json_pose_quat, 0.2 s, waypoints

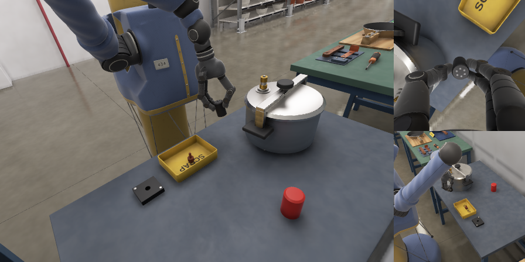R 507 15 905, 19 12 -97, -80 -55 -22, 26, tips 0 -24 175, 15 23 177, -15 25 178. Base. Camera 1106 -405 1322, -72 37 -59, 52 85 -10
{"arm": {"position": [0.507, 0.015, 0.905], "rotation": [0.098, -0.880, 0.462, -0.055], "gripper": 0.026, "thumb": [0.000, -0.024, 0.175], "index": [0.015, 0.023, 0.177], "middle": [-0.015, 0.025, 0.178]}, "base": [0.000, 0.000, 0.000]}

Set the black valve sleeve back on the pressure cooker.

{"arm": {"position": [0.514, 0.031, 0.948], "rotation": [0.131, -0.948, 0.272, -0.105], "gripper": 0.010, "thumb": [0.000, 0.010, 0.159], "index": [0.015, -0.004, 0.166], "middle": [-0.015, -0.005, 0.166]}}
